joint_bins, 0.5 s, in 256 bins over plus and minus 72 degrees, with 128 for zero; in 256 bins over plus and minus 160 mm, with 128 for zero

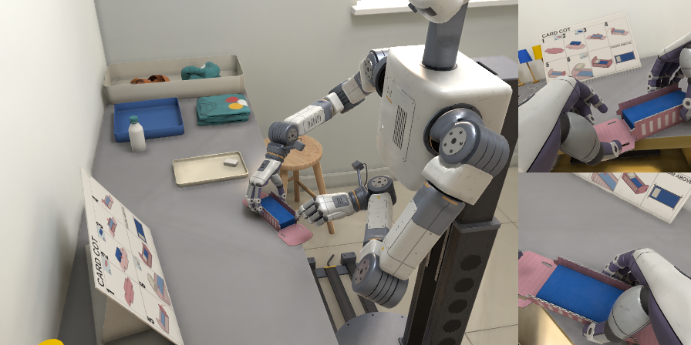R joints -2 54 -24 122 57 -47 18, 400 -183 29, -13 35 -93, 91 41 3, 66, tips 16 3 124, 21 84 125, 4 85 126, -13 84 121, -27 91 109. L joints 30 8 -108 114 -47 -111 117, 316 -82 51, 59 -29 -75, -80 -32 -50, 28, tips 14 -17 125, 15 -76 126, 6 -43 74, -10 -40 66, -21 -39 59. Torso joints 755. Base. Camera 601 970 917, -12 -83 -55, -99 16 -2

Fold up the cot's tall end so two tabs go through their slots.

128 128 128 128 128 128 128 136 128 128 128 128 128 128 128 128 128 128 128 128 128 128 128 113 134 124 105 91 140 141 73 128 128 128 128 128 128 128 128 128 128 128 128 128 128 128 128 128 128 128
